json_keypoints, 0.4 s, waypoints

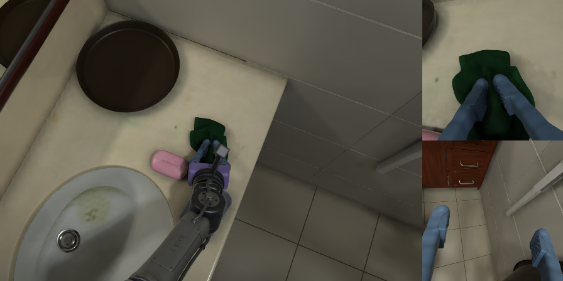R 394 -72 151, 37 65 -66, 91 -39 12, 100. L 446 595 24, 77 24 -59, 30 -96 -1, 5. Camera 189 517 933, 29 9 -95, 38 -93 3
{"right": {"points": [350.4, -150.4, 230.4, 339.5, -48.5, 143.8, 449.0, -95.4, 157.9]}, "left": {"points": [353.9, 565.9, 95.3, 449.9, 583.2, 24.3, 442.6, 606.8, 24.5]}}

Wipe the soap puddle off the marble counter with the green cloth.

{"right": {"points": [350.9, -149.8, 230.4, 340.0, -47.9, 143.8, 449.5, -94.9, 157.9]}, "left": {"points": [352.5, 576.4, 92.3, 447.5, 595.5, 20.8, 441.6, 614.6, 20.9]}}
